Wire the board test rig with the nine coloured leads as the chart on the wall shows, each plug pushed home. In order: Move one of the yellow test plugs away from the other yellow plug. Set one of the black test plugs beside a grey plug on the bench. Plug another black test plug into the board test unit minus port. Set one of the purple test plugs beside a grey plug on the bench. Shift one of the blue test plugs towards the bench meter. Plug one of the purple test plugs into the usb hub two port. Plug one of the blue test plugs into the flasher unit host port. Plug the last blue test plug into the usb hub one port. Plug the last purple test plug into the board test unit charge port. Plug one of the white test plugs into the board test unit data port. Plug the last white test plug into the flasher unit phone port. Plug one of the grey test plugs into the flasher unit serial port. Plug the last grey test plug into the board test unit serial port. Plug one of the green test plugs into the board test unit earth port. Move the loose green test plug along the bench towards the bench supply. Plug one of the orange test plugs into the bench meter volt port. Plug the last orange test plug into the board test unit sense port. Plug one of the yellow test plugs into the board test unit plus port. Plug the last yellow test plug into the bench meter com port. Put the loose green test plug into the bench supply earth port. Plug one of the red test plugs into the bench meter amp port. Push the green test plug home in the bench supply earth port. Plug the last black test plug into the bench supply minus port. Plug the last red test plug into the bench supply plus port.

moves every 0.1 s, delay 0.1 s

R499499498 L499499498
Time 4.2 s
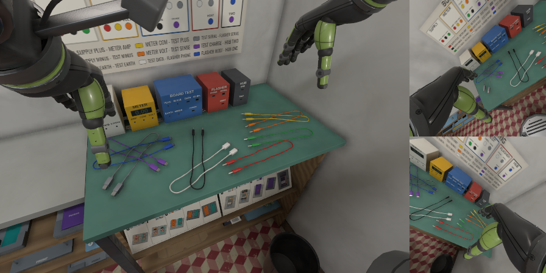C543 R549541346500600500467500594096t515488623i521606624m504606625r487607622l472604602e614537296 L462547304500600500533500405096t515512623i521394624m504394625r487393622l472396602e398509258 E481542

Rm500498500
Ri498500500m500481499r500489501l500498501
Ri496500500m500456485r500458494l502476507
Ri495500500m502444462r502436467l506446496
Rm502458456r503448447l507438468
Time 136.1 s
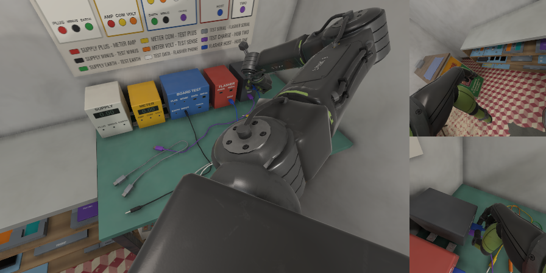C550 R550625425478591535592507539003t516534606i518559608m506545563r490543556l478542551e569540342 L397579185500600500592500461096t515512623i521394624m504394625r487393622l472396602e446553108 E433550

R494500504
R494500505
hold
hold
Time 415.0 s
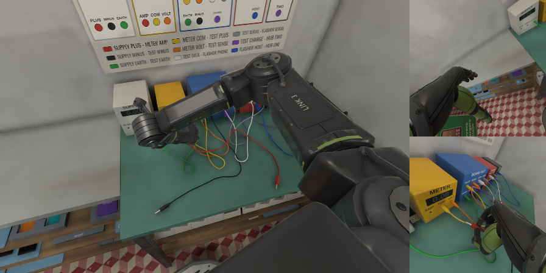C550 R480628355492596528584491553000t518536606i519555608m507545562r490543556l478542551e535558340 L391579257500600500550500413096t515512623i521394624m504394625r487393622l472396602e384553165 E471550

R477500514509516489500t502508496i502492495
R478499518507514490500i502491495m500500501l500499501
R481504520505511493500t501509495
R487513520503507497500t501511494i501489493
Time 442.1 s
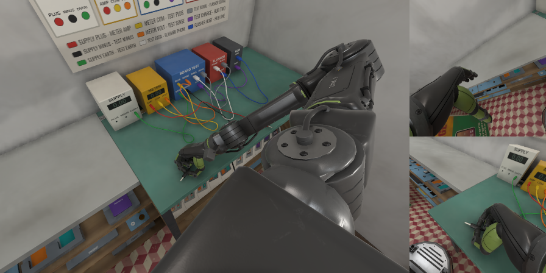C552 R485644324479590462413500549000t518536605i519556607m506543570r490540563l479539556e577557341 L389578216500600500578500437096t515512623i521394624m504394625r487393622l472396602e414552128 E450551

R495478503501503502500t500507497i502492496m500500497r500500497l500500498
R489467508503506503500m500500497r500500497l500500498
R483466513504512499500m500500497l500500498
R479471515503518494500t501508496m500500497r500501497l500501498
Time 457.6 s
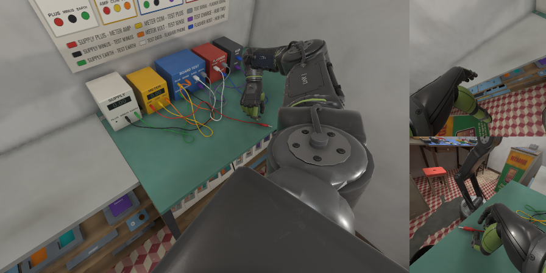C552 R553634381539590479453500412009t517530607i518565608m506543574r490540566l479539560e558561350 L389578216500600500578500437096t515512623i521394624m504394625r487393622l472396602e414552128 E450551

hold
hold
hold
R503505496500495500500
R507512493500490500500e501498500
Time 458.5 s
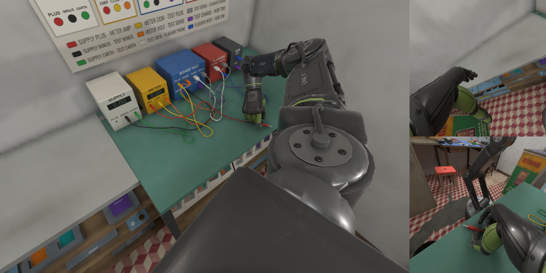C552 R556641378541590485466500406009t517530607i518565608m506543574r490540566l479539560e559560350 L389577216500600500578500437096t515512623i521394624m504394625r487393622l472396602e414552128 E450551

R501506499
R501505499
hold
hold
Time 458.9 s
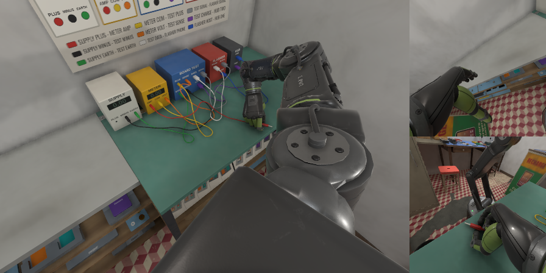C552 R557644378542590486468500405009t518530606i518565608m506543574r490540566l479539560e558562350 L389577216500600500578500437096t515512623i521394624m504394625r487393622l472396602e414552128 E450551

Rt500505500i501495500
hold
Ri501495500
Ri500495500
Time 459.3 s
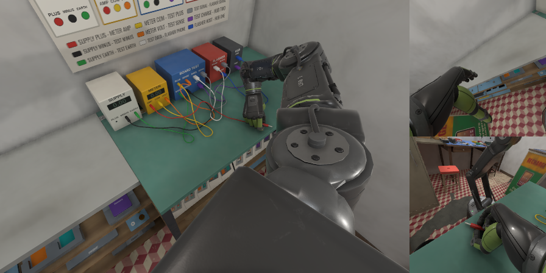C552 R557644378542590486468500405004t518533606i519561608m506543574r490540566l479539560e558562350 L389578216500600500578500437096t515512623i521394624m504394625r487393622l472396602e414552128 E450551

Ri500495500
Rt499501500i500495500
Rt500501499i501497498
Rt501510495i502490494m500500498r500500498l500500498
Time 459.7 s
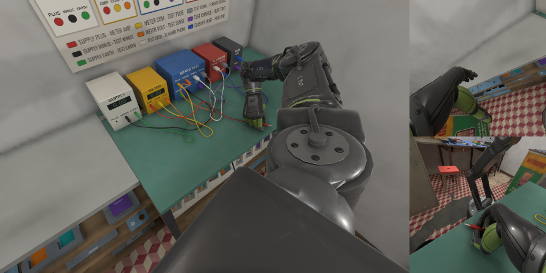C552 R557644378542590486468500405001t518534606i519556608m506543574r490540566l479539560e558562350 L389578216500600500578500437096t515512623i521394624m504394625r487393622l472396602e414552128 E450551

Rt502517490i503485489m500500497r500500497
Rt502512493i502489493m500500497l501500497
Rt501509496i501491496m500500497r500500497
R500494499m500500497r500500497l501501498
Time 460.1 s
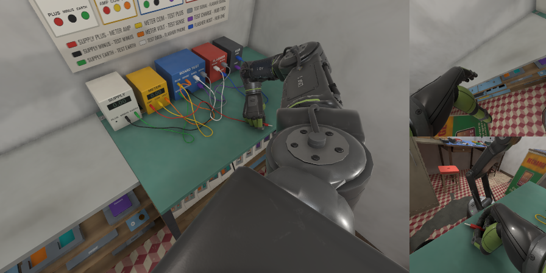C552 R557644378541590486468500405000t518536605i519556607m506543571r490540563l479540557e558562350 L389577216500600500578500437096t515512623i521394624m504394625r487393622l472396602e414552128 E450551

R498486499501499500500m500500497l500500498
R492470501502492501500m500500497r500500497l500500498
R485456502503484502500
R477458499505479504500t501510494i502490494m500500497r500501497l500501498
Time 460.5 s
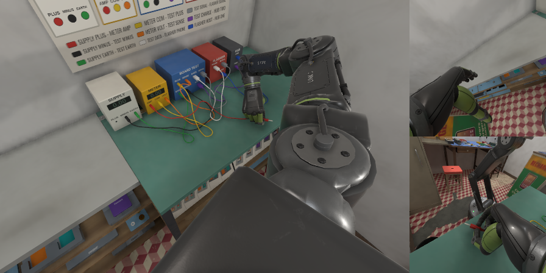C552 R555635378541591491477501403000t518535606i519555608m506544567r490540560l479540555e562558349 L389577216500600500578500437096t515512623i521394624m504394625r487393622l472396602e414552128 E450551

R471468495507477505500t501512493i502488493m500500497r500501497l500501498
R468480491508476506500t501514491i503487491m500500497l500501498
R467488488508476507500t502516490i503485489m500501498r500501498l500501498
R467491487507476508500t502518489i502483488
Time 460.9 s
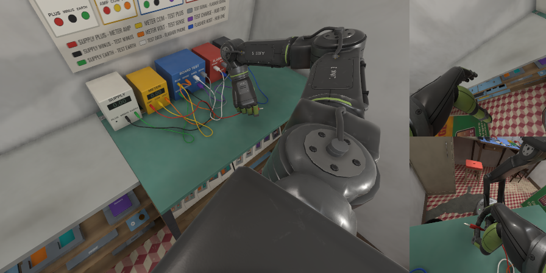C552 R542623377532593515512512401000t518536606i520555608m506544564r490541557l478541552e569553346 L389578216500600500578500437096t515512623i521394624m504394625r487393622l472396602e414552128 E450551

R467492487506476508500t503520487i504481486m500501499r500501499
R467493487505476508500r499502499
R466493487504475508500i504482487
R465493487502475508500
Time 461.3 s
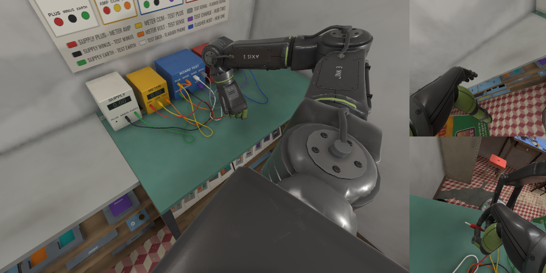C552 R526620372511594532545524414000t518536606i519555608m506545563r490543556l478542551e571552345 L389578216500600500578500437096t515512623i521394624m504394625r487393622l472396602e414552128 E450551

R465493486501475506500
R463494487501474505500e482494509 Le499500500
R461496488500474503500t502517489i504483488
R460497489499474499500t502519488i504481487
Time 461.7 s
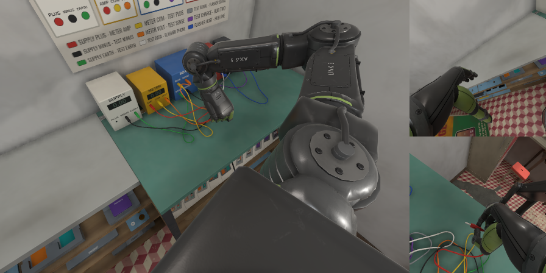C552 R509618366490593534572531438000t518536606i519555608m506545563r490543556l478542551e565551348 L388578216500600500578500437096t515512623i521394624m504394625r487393622l472396602e414553128 E450551

R459498488499474497500t502518489i504483488
R458500489499475494500t502513492i503487491m500501499l500501499
R457502490500475491500t501509495i502491494r500501499
R458502491502476489500t501508496
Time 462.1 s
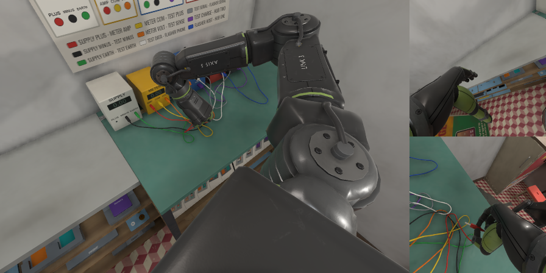C552 R490618361484595527593524471000t518536606i519555608m506545562r490543556l478542551e548549354 L389578216500600500578500437096t515512623i521394624m504394625r487393622l472396602e414553128 E450551

R460503491504478488500i502491495e437491501
R461503491506478487500e437489496
R463501491507478486500e438488490
R465502491508479486500e438490484
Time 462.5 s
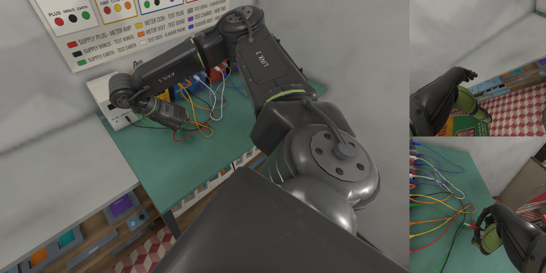C552 R473620357493595530600505506000t518535606i520555608m506546562r490544555l478543550e521546354 L389578216500600500578500437096t515512623i521394624m504394625r487393622l472396602e415553128 E450551

R466502493509480487500e444496481
R465502494510480488500t501509495m500499501r500499501l501499501
R463504495511479488500
R459506497512479489500t501510494i500490494
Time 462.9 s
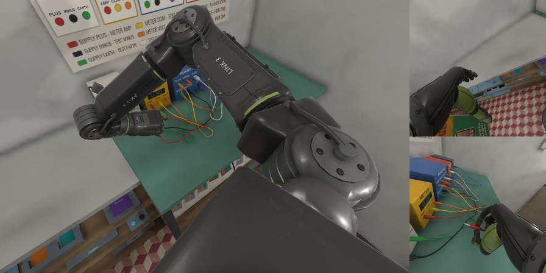C552 R457621355501590543591482536000t518535606i521555608m506545562r490543555l478542550e496544347 L389578216500600500578500437096t515512623i521394624m504394625r487393622l472396602e415553128 E450551

R454508500511480491500
R451511506509483494500t501512493i501489493e465520472
R453514512506487497500t502514492i503487492
R466519514503493499500t502516490i503485490
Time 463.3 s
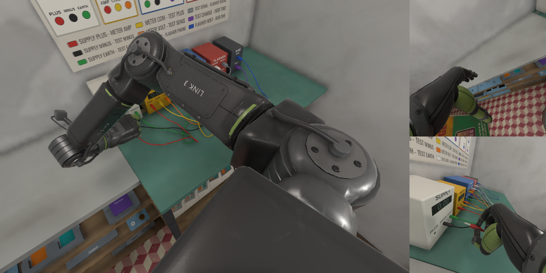C552 R436624356499583556575464555000t518536606i519555608m506545563r490543556l478542551e478550334 L389577216500600500578500437096t515512623i521394624m504394625r487393622l472396602e415552128 E450551

R480521514501497500500t502518489i503483488
R490518511t503520487i504482486
R496512508i504482487e498516495
R500506504t503518489i504483488e501511499
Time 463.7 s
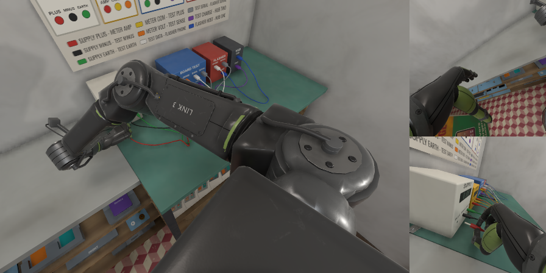C552 R426632361497582557572462558000t518536606i519555608m506545563r490543556l478542551e471559326 L389577216500600500578500437096t515512623i521394624m504394625r487393622l472396602e415552128 E450551

Rt502514492i503487491m500501499r500501499l500501499
Rt501509495i502491494
Rt501508496i502492495
hold
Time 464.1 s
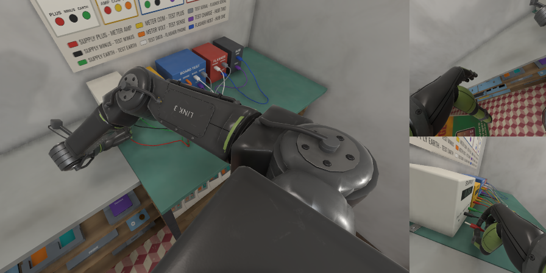C552 R426634362497582557572463558000t518536606i519555608m506546562r490544555l478543550e472563326 L389578216500600500578500437096t515512623i521394624m504394625r487393622l472396602e415553128 E450551

Rl500499501
R502499501
R503500502
hold
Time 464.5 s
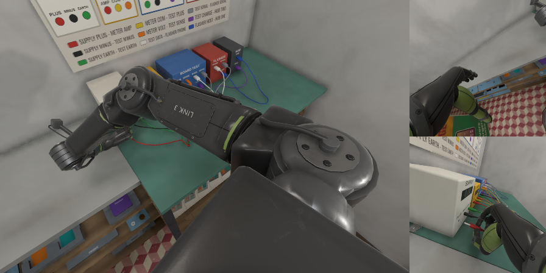C552 R426634362496582557572463558000t519535606i520555608m506546562r490544555l478542551e472563326 L389578216500600500578500437096t515512623i521394624m504394625r487393622l472396602e415553128 E450551

R502499500
hold
hold
R501499502498501498500
R501500503496503497500
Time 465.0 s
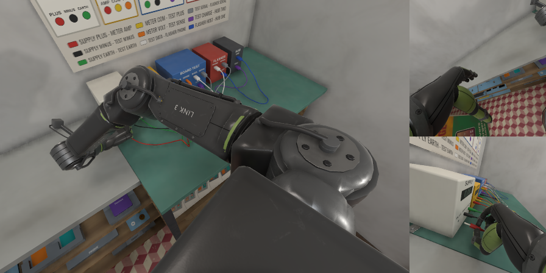C552 R426634362497582557572463558000t519535606i520555608m506546562r490544555l477542551e472563327 L389578216500600500578500437096t515512623i521394624m504394625r487393622l472396602e415553128 E450551

R501500504495504497500
R500500504495503497500
R499500504497502498500
R498499505499501499500
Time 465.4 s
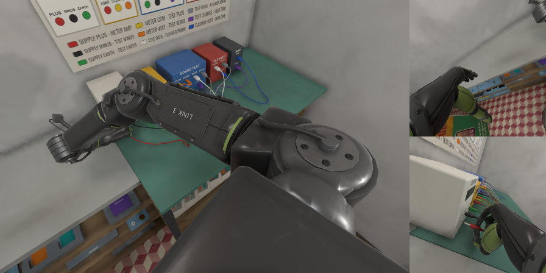C552 R426635364504586551573463557000t519535606i520555608m506546562r490544555l477542551e471564325 L389578216500600500578500437096t515512623i521394624m504394625r487393622l472396602e415553128 E450551

hold
hold
hold
R501499501499500500500
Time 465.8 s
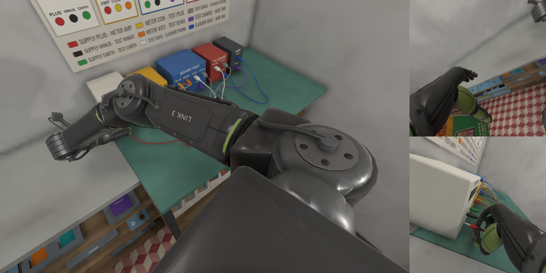C552 R426635365505586550573463557000t519535606i520555608m506546562r490544555l477542551e470565324 L389578216500600500578500437096t515512623i521394624m504394625r487393622l472396602e415553128 E450551

R500499502499501499500
R499499503499501500500
R498499503
R498498503500500500500e498506496
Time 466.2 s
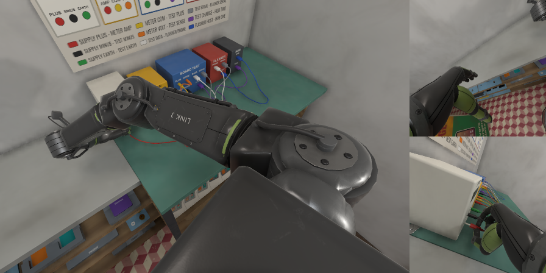C552 R425635366506587549574463557000t519535606i520555608m506546562r490544555l477542551e470566323 L389578216500600500578500437096t515512623i521394624m504394625r487393622l472396602e415553128 E450551

R499498502t502510494i501491494m500499501l501500500e501507498
R499497503t502512493i501489493
R499497503t502515492i501487492
Rt502513493i500488493
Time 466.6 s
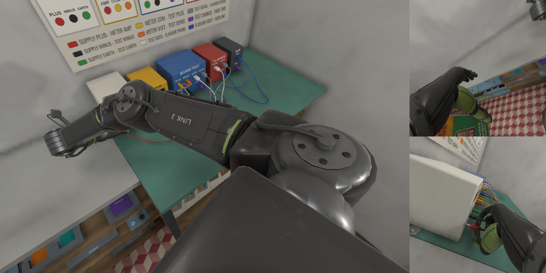C552 R424634366506587549573463557000t518535606i521555608m506545563r490544555l478542551e470568322 L389578217500600500578500437096t515512623i521394624m504394625r487393622l472396602e415553128 E450551

Rt503515492i502487492
Rt504516490i503485490
Rt504518489i504484489
Rt504520487i504482487
hold
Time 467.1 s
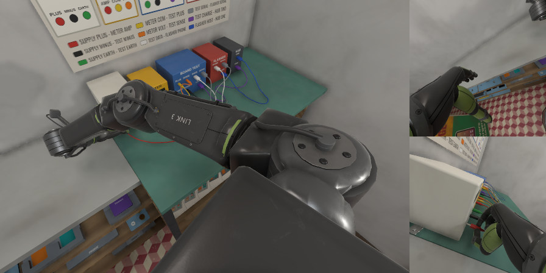C552 R424634366506587549573463557000t518536606i519555608m506545563r490544555l478542551e470567322 L389578216500600500578500437096t515512623i521394624m504394625r487393622l472396602e415553128 E450551

R502498501499500499500
R502497502498501499500
R500497503
R499498504
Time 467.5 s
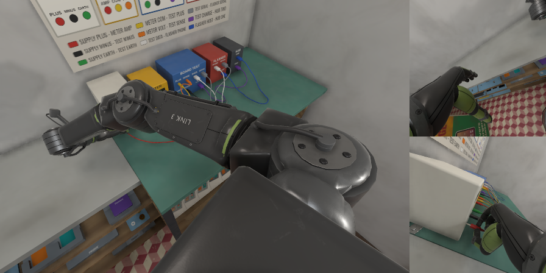C552 R423634366507588548573463557000t518536606i519555608m506545563r490544555l478542551e469567322 L389578217500600500578500437096t515512623i521394624m504394625r487393622l472396602e415553128 E450551

R499498505500500500500
R499498506
R499499506
R498498506e499508494
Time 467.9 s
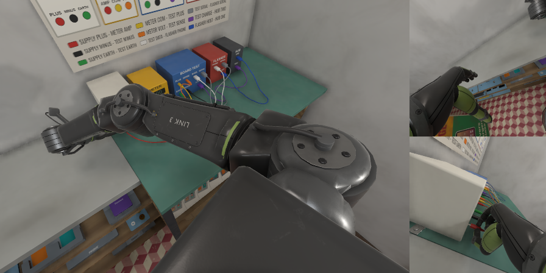C552 R422634368507588547573463558000t518536606i519555608m506545563r490544555l478542551e468568321 L389578217500600500578500437096t515512623i521394624m504394625r487393622l472396602e415552129 E450551

R498498506e500509495
R498498507
R497498508
R496498509
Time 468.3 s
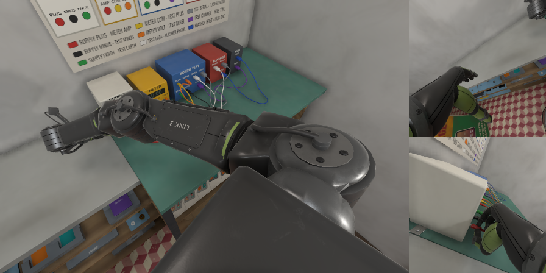C552 R421634369507588547573463558000t517536606i519555608m506545563r490544555l478542551e468571319 L389578217500600500578500437096t515512623i521394624m504394625r487393622l472396602e414552129 E450551

R497499508
R497498508t503519488i504481486
R498498508
hold
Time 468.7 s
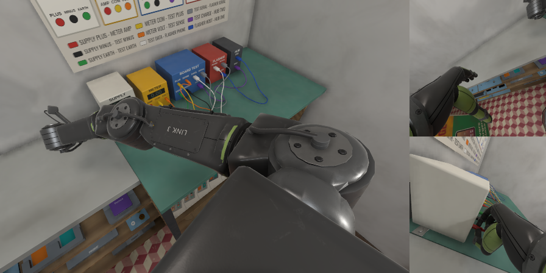C552 R420634370507588547573463558000t515536605i519555608m506545563r490544555l478542551e466573316 L389578217500600500578500437096t515512623i521394624m504394625r487393622l472396602e414552130 E450551

R501499505e503503504
R503499502
R504499501
R504499501
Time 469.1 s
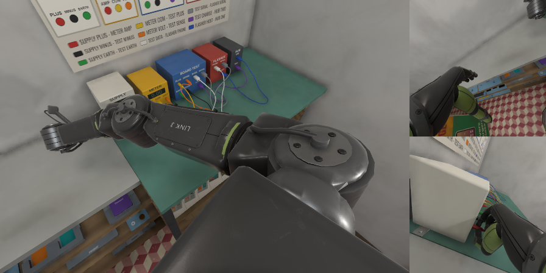C552 R421634369507588547573463558000t515536605i519555608m506545563r490544555l478542551e468573318 L389578217500600500578500437096t515512623i521394624m504394625r487393622l472396602e414552129 E450551

R503498502
R502498503e498506497
hold
hold
